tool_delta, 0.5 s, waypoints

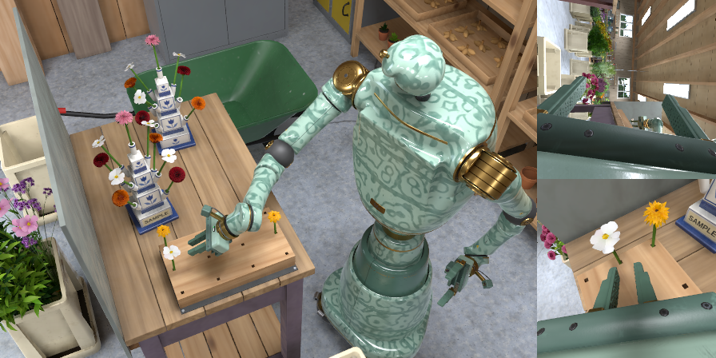R -254 1332 916, -79 61 -4, -7 -3 100, 22. L 512 1547 889, -67 -17 -72, 4 -98 20, 110. Base. Camera 2330, -2 75 66, 100 3 0

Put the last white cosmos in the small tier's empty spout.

R497482524507500497500 L500500500 B500500500
